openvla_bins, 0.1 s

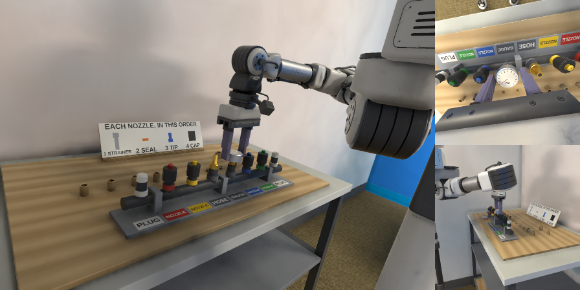R 41 21 643, -14 95 28, -69 10 -71, 53. Base. Camera 312, 14 -95 -28

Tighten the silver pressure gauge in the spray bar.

128 128 128 135 85 115 122 128 128 128
